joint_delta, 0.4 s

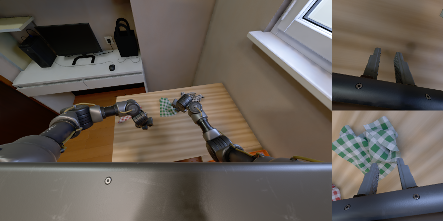R joints 23 1 -24 76 -23 -71 75, 592 -82 97, 38 12 -92, -40 -87 -29, 34. L joints 50 24 -87 89 -63 -44 152, 457 140 63, 19 -5 -98, 15 -99 8, 26. Torso joints 923. Base. Head 0 58. Camera 119 0 824, 53 0 -85, 0 -100 0

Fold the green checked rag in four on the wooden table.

R573525400369546650432497 L527423490344532558427500 T501 B500500500
